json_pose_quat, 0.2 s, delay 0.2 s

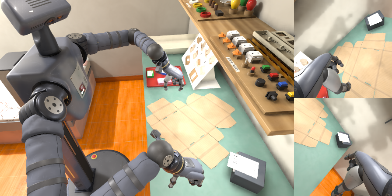R 516 -370 1023, -1 -16 -99, 97 22 -5, 72, tips 15 -12 123, 16 105 124, 6 44 74, -10 40 66, -21 39 60. L 540 74 1069, -7 1 -100, -99 11 7, 36, tips 15 -12 124, 15 -82 125, 6 -44 74, -10 -40 66, -21 -39 60. Base. Camera 388 -629 1664, 2 74 -68, 100 -6 -4
{"right": {"position": [0.516, -0.370, 1.023], "rotation": [0.046, 0.621, 0.780, -0.069], "gripper": 0.072, "thumb": [0.015, -0.012, 0.123], "index": [0.016, 0.105, 0.124], "middle": [0.006, 0.044, 0.074], "ring": [-0.010, 0.040, 0.066], "little": [-0.021, 0.039, 0.060]}, "left": {"position": [0.540, 0.074, 1.069], "rotation": [0.022, 0.667, -0.744, -0.025], "gripper": 0.036, "thumb": [0.015, -0.012, 0.124], "index": [0.015, -0.082, 0.125], "middle": [0.006, -0.044, 0.074], "ring": [-0.010, -0.040, 0.066], "little": [-0.021, -0.039, 0.060]}, "base": [0.000, 0.000, 0.000]}

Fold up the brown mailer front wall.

{"right": {"position": [0.585, -0.300, 1.000], "rotation": [0.066, 0.587, 0.801, -0.094], "index": [0.016, 0.106, 0.124]}, "left": {"position": [0.530, 0.128, 1.027], "rotation": [0.030, 0.653, -0.756, -0.036], "middle": [0.006, -0.044, 0.075], "ring": [-0.010, -0.040, 0.067], "little": [-0.021, -0.039, 0.059]}}
